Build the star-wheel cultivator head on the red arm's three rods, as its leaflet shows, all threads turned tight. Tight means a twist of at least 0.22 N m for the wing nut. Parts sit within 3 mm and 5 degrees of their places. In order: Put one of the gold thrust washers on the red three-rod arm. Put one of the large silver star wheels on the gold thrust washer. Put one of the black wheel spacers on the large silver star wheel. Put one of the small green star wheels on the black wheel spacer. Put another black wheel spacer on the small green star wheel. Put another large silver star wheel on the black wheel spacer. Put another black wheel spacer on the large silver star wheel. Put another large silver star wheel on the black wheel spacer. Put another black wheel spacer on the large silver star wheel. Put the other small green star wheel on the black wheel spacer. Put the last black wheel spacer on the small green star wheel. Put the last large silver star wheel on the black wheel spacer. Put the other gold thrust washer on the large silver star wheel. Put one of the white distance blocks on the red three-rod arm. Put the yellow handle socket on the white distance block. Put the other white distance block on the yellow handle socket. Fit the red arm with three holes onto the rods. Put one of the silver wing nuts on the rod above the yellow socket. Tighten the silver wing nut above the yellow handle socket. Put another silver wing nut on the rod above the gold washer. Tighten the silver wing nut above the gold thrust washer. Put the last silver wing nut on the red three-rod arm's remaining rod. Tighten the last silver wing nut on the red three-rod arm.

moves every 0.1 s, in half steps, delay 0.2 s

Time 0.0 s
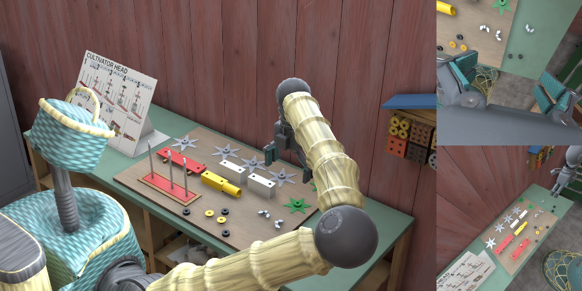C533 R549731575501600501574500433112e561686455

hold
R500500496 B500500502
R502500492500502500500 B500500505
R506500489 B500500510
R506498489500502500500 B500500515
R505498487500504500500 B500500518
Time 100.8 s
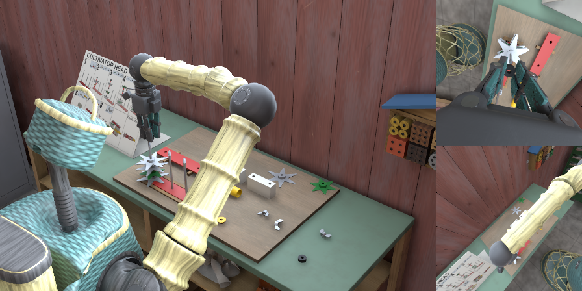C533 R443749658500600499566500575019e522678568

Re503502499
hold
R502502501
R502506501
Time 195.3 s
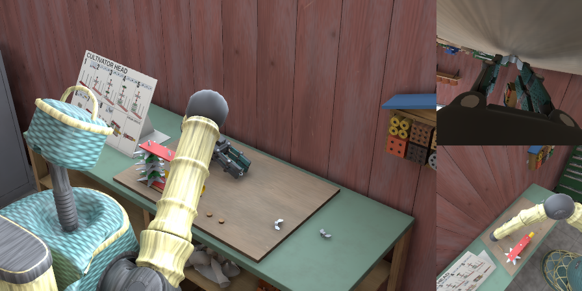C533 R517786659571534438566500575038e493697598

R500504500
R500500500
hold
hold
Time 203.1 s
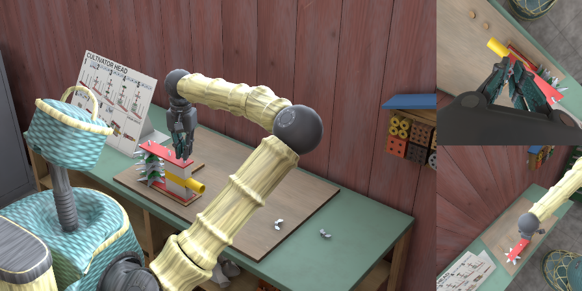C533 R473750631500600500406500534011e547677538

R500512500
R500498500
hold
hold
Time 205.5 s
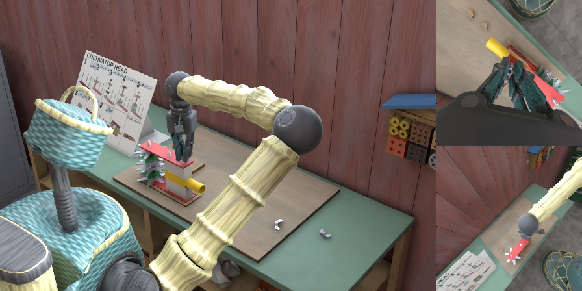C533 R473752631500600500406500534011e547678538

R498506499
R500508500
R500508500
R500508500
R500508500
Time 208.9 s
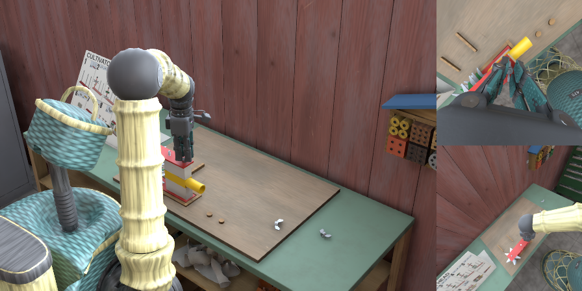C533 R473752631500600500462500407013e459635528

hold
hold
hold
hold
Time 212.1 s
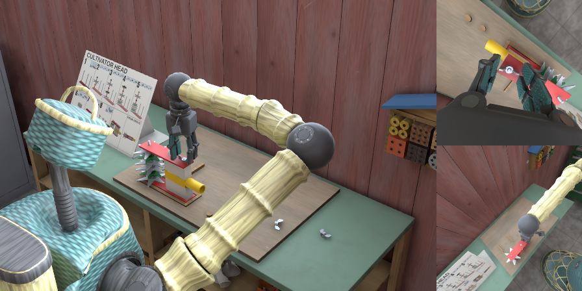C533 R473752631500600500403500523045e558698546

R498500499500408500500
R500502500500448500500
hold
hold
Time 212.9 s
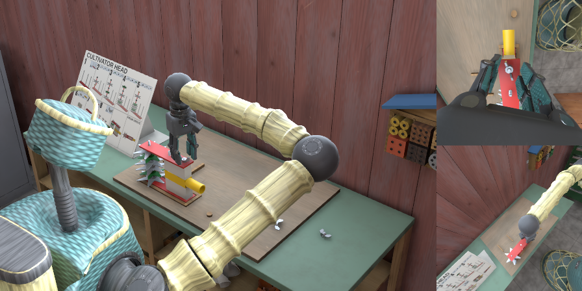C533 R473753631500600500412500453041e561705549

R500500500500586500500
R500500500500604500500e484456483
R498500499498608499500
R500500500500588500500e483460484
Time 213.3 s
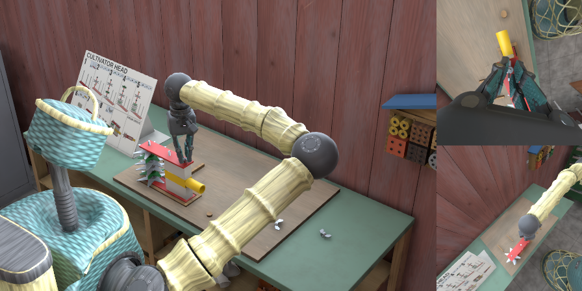C533 R473752631500600500400500496013e559699547

R500500500500558500500
R500500500500542500500
R500498500500536500500
R498498499500536500500e492486494
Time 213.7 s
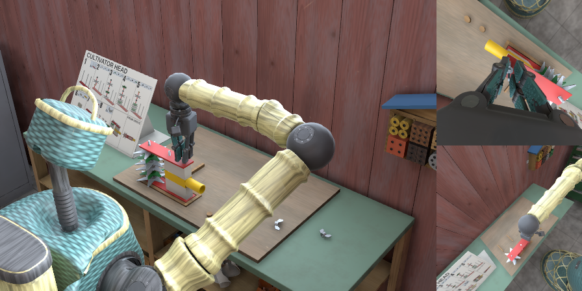C533 R473753631500600500414500551013e556692544

R498500499501536498500
R500500500501548498500
R500500500500576500500e480464487
R500498500500590500500
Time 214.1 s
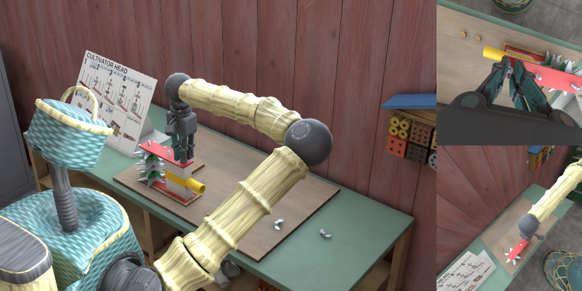C533 R473753631500600500432500573013e553687542

R500500500500572500500e477466488
R498500499498548499500
R500500500498538499500
R500498500500538500500e488482493
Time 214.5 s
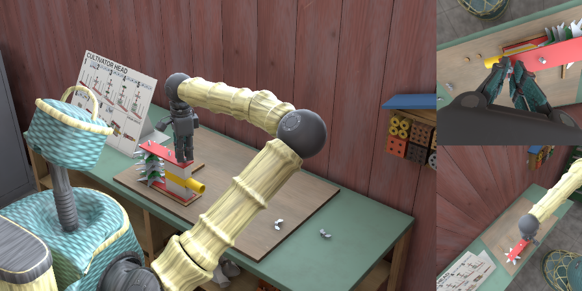C533 R473753631500600500481500598013e549680539

R500498500500538500500
R500500500500542500500
R498500499501570498500e472464485
R498500499501594498500
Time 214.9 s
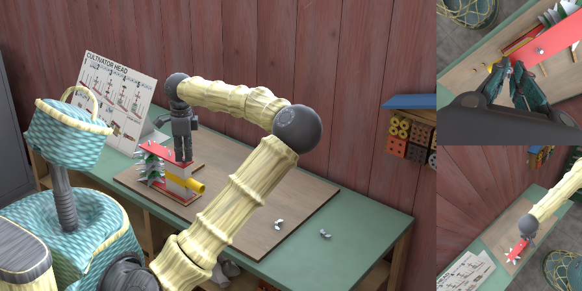C533 R473753631500600500510500599013e546675537

R500500500498580499500
R500498500498554499500e475472491
R500500500500540500500
R500500500500538500500
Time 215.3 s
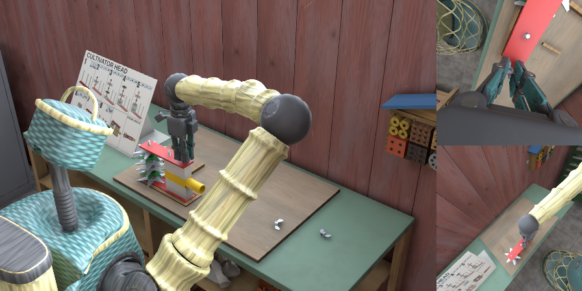C533 R473753631500600500563500578013e538667534

R498498499501538498500
R498498499501544498500e475478491
R500500500500570500500
R500500500500600500500e438450485
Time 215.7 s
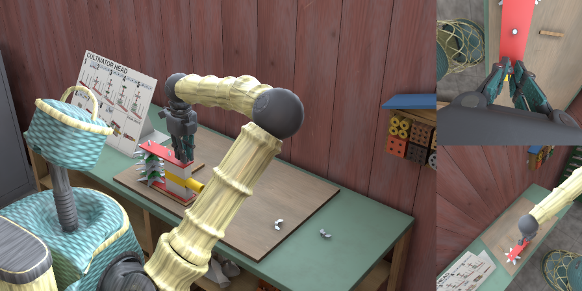C533 R473753631500600500583500556013e533662532

R498500499498614499500
R498498499498610499500e416444483
R500498500501584498500
R500498500501554498500
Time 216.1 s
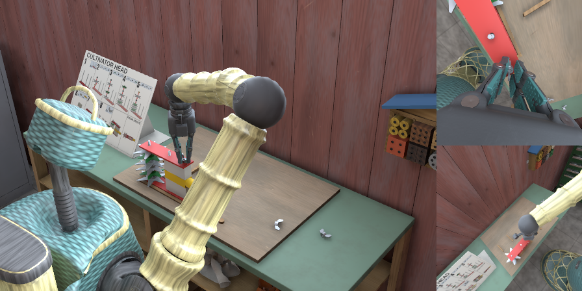C533 R473753631500600500599500486013e518650529

R500500500500540500500e468484497
R502500501500538500500
R500500500500538500500
R498500499498544499500e461484497
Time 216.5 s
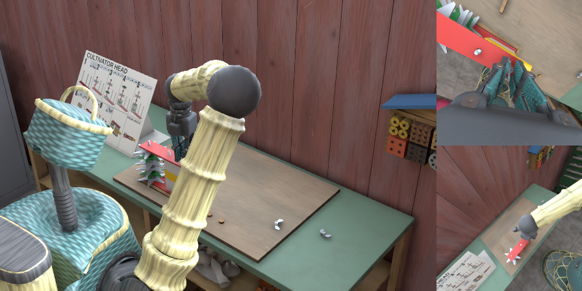C533 R473753631499600500584500446013e509646527

R500500500499570497500
R500500500499594497500e411468493
R498498499501580498500
R501498498500554500500
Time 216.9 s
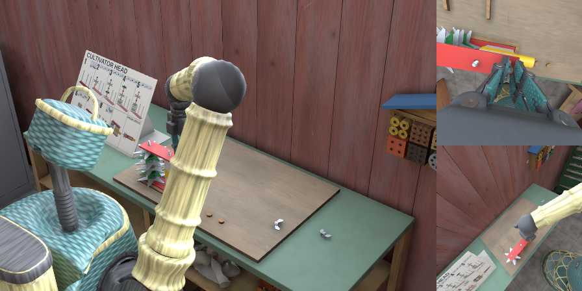C533 R473753631500600500552500415013e495640527

R503500499500542500500
R500500500500538500500
R498500499500538500500
R500500500500544500500e456492502
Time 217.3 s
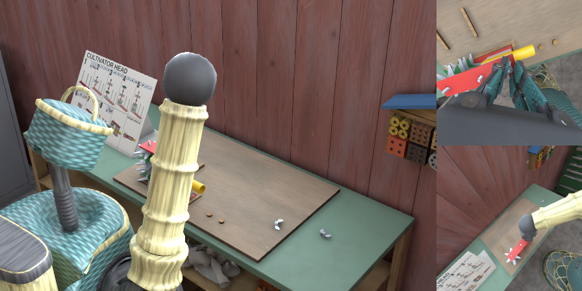C533 R473753631500600500512500401013e484638526

R500500500498570499500
R500500500499590497532e403490508
R497498501501564498500
hold
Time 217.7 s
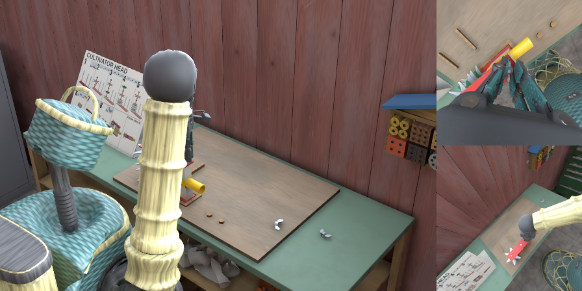C533 R473753631500600500468500405013e469636527

hold
R501502498500492500500
R496500500500454500500
R498500499500412500500
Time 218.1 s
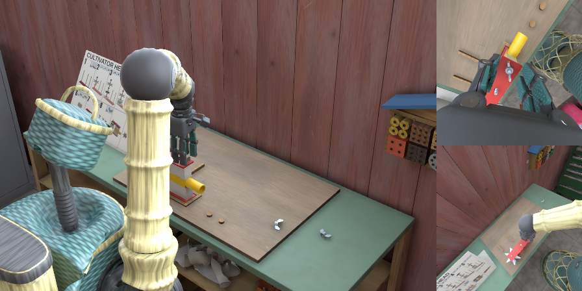C533 R473753631500600500451500413045e467635527

R504500500500392500500e616518495
R502500501499388502500
R497498501499388502500
R500500500500396500500e605532506
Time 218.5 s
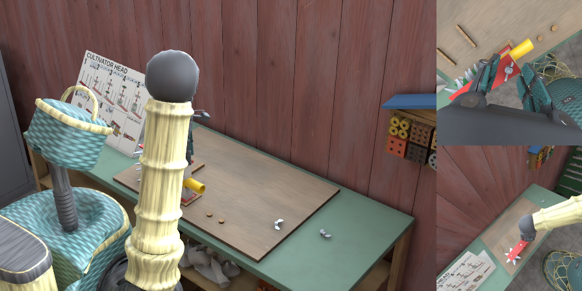C533 R473753631500600500514500401045e489639526

R501500498500422500500
R500500500499448502500
R497500501500460500500
R497500501502464501500
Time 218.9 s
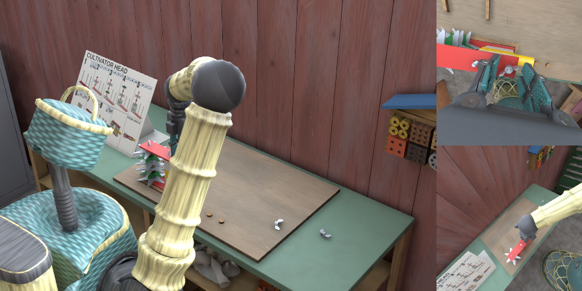C533 R473753631500600500573500432045e506645527

R500500500500464500500
R500500500500460500500e539522507
R497500501499434502500
R500500500499406502500
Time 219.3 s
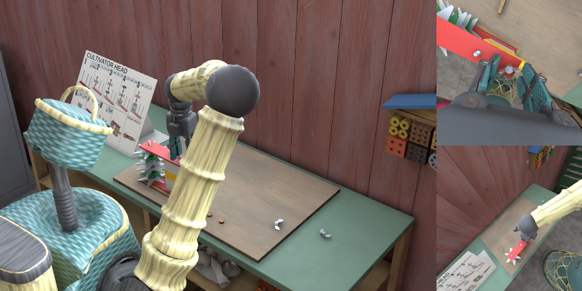C533 R473753631501600500590500455045e513648528

R503500499500392500500e582554516
R500500500500388500500
R497500501499390502500e573560520
R497502501499390502500
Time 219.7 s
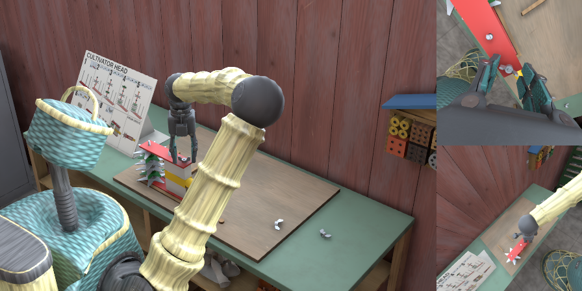C533 R473753631501600500597500525045e530659532

R500502500499390502500e559560520
R500500500502390501500
R500500500502390501500e550560522
R498500499499388502500
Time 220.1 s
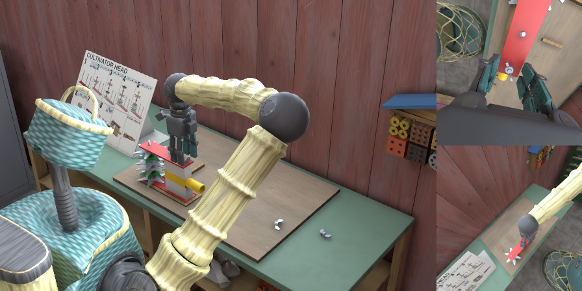C533 R473753631500600500547500588045e543672536

R499502502499388502500e541560526
R499500502500390500500
R498500499500390500500e531556523
R498500499500390500500
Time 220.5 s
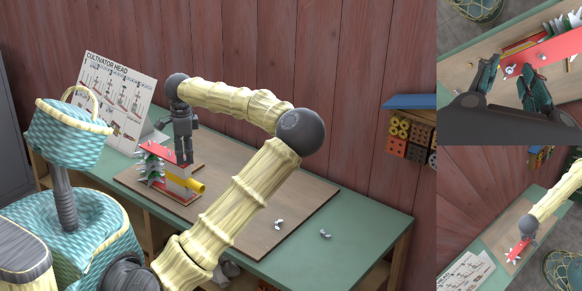C533 R473753631500600500465500594045e552684541

R500502500500390500500e526556523
R500500500500390500500
R500500500499390502500e520552522
R498500499499392502496e520554522
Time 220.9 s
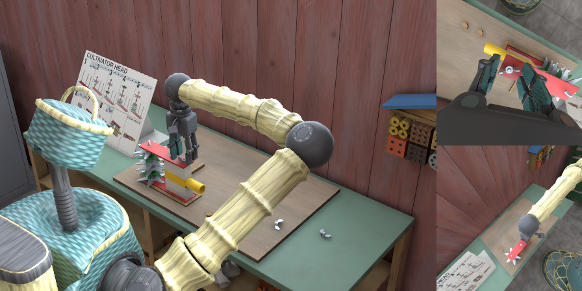C533 R473753631500600500407500537045e558696546

R500502500500394500500
R500500500500398500500e512544520
R497498501500432500500
R499500502500472500500
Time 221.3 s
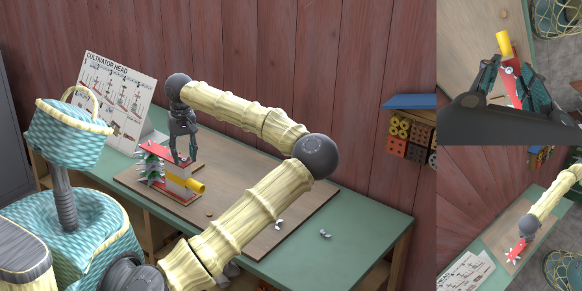C533 R473753631500600500409500458041e561707550

hold
R498500499
hold
hold
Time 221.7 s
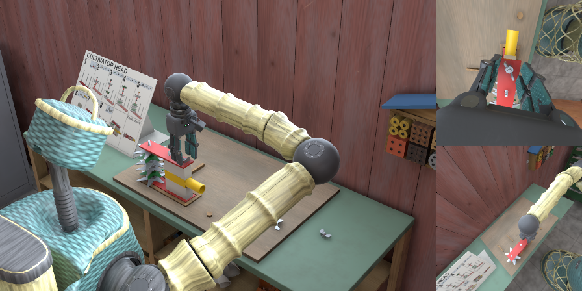C533 R473753631500600500421500439041e562708551

hold
R500500500500504500472
R500500500500514500500
R500500500500550500500e495482493
R500500500500582500500
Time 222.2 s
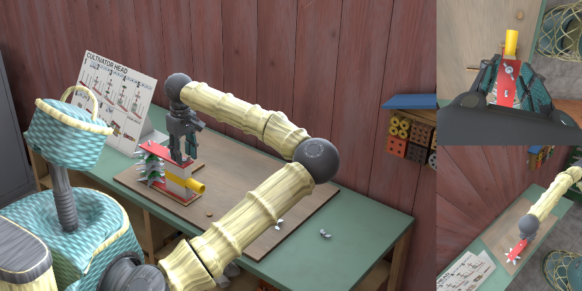C533 R473753631500600500419500441028e562708550

R500500500500576500497
R500498500500552500500e493480492
R500498500500538500500
R500500500500536500500
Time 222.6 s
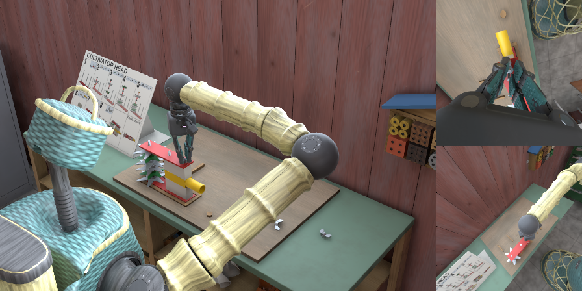C533 R473753631500600500401500487011e560701548

R498500499500536500500
R500500500498536499500e494484494
R500498500499558497503
R500500500501588498500e483460484
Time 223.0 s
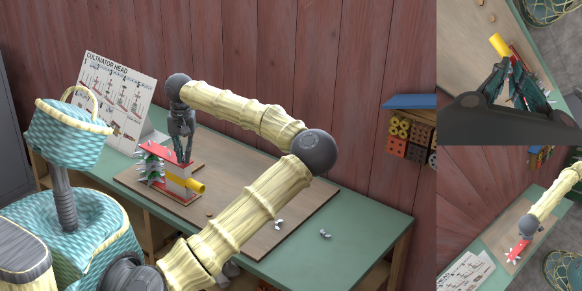C533 R473753631500600500401500515011e558698546

R498498499501606498500
R500500500500610500500e475450480
R500500500500610500500
R500500500500610500500e468448479
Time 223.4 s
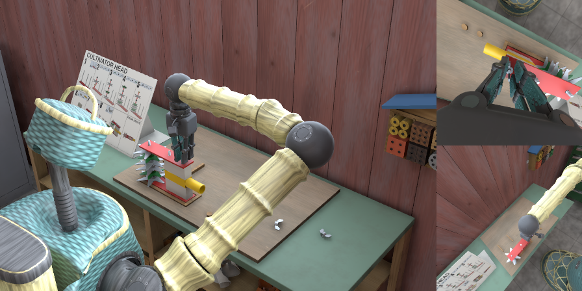C533 R473753631500600500432500573014e554688542

R498498499501612498497
R498498499501610498508e461444479
R500498500500588500500
R500500500500560500500
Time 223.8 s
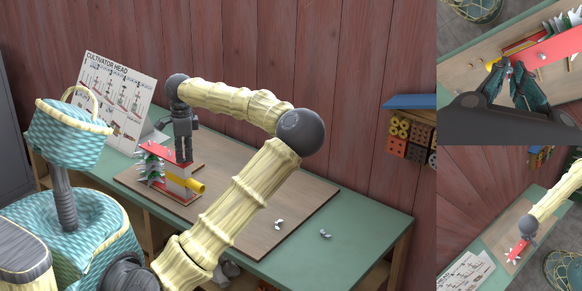C533 R473753631500600500508500600012e546675538

R500500500498542499500
R498498499500536500500e483484493
R500498500500536500500
R500498500500538500500
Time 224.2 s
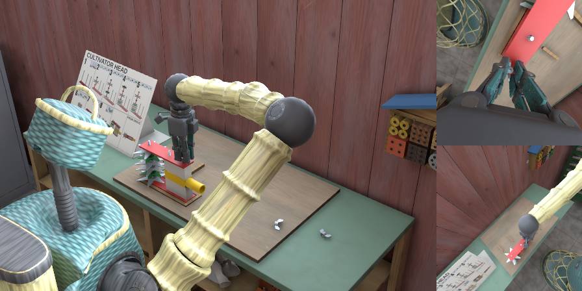C533 R473753631500600500550500586013e541670535

R498500499500560500500e471470491
R498500499501588498500
R500500500499604497500e437444482
R500498500498610499500
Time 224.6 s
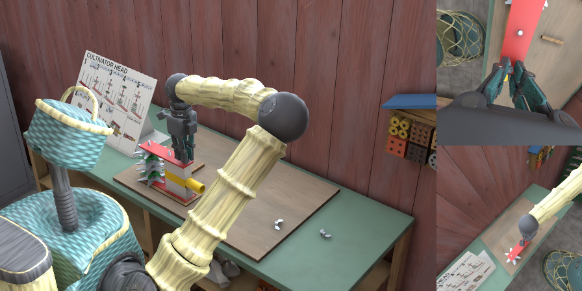C533 R473753631500600500580500559013e534663533

R500500500500612500500e425446483
R500498500501612498500
R500498500499610497500e411448485
R500500500499610497500
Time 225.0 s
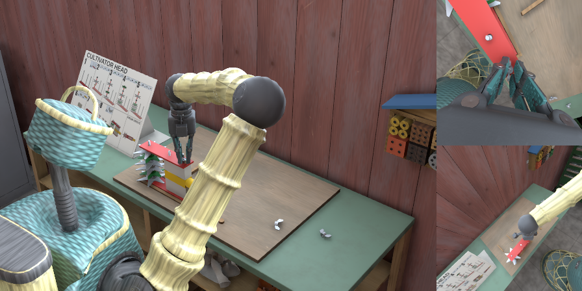C533 R473753631500600500598500481013e518650529

R500500500501588498500e423464491
R500498500500558500500
R501500498500542500500
R502500501500538500500
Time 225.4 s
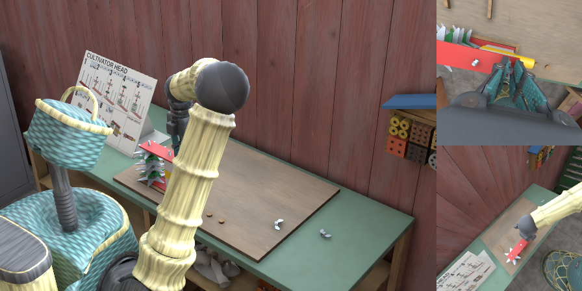C533 R473753631500600500561500421013e502643527

R498498499500536500500
R500500500500536500500
R500500500498558499500e442484499
R500500500499588497500
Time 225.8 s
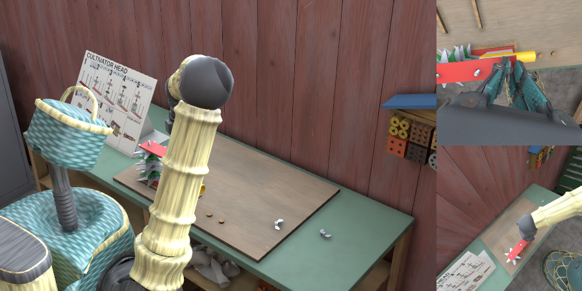C533 R473753631499600500536500407013e493640526

R498500499499606497500e388478502
R498498499501610498532
R500500500500578500500
R500500500500532500500
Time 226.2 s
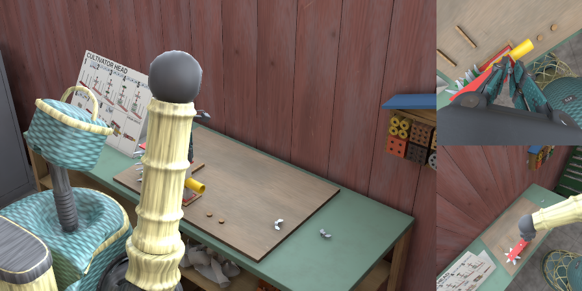C533 R473753631500600500470500405013e471636527

hold
hold
hold
hold
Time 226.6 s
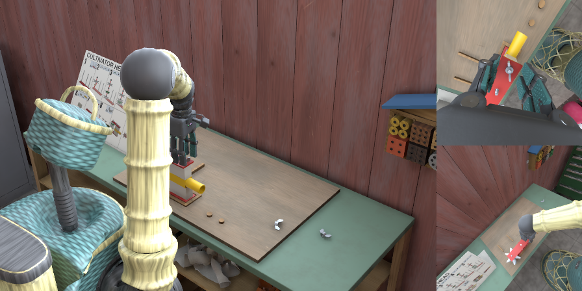C533 R473753631500600500448500415045e467635527

R500500500500466500500e540502496
R500500500500420500500
R503500499500396500500e614516495
R500500500500390500500
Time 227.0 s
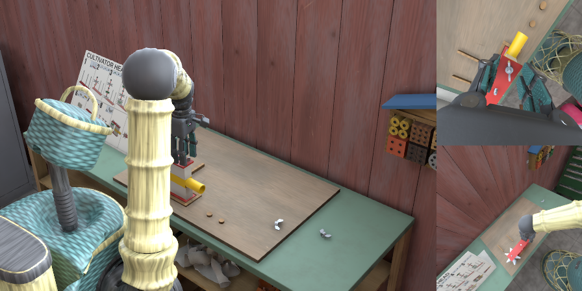C533 R473753631500600500465500407045e475636527

R498500499499390502500
R500500500499390502500e614534506
R502500501501390503500
R500500500501390503500e605546510
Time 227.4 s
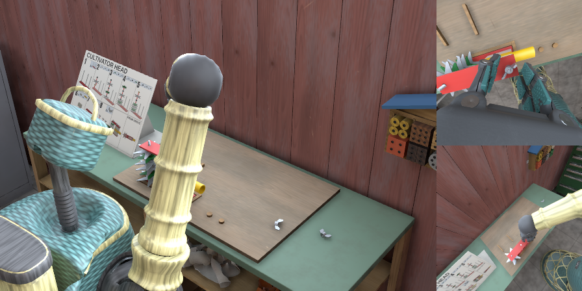C533 R473753631500600500545500411045e500642527

R498500499500390500500
R497500501500388500500e589554515
R497500501499388502500
R502500501499390502500e580560520
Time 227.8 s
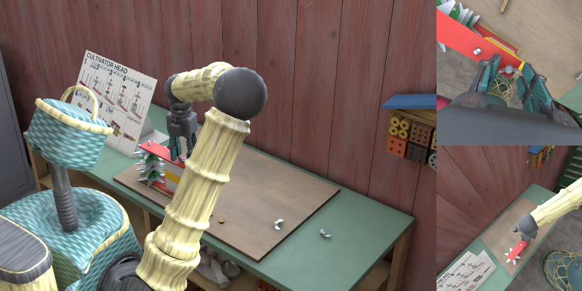C533 R473753631500600500597500474045e521653530

R500500500500390500500
R498500499502390501500e567560519
R497500501499390502500
R500502500499390502500e556562523
